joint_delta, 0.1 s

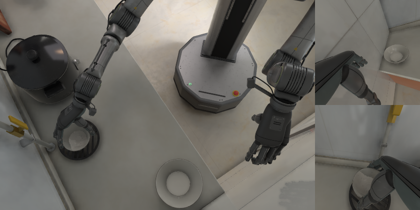R joints 30 37 69 15 -58 66, 805 -583 895, 42 22 -88, 54 -84 5, 106, tips 12 -4 149, 27 124 148, 4 117 152, -17 109 148, -34 124 122. L joints 52 -12 99 -16 -112 11, 708 38 1095, 0 0 -100, -100 0 0, 114, tips 18 13 147, 25 -124 148, 5 -124 149, -15 -125 145, -33 -123 122. Torso joints 787. Camera 945 -226 1918, -32 -7 -94, -22 98 0

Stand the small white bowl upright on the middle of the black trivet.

R486493470481549532485t498530502i498489502m501488500r501488500l500501499
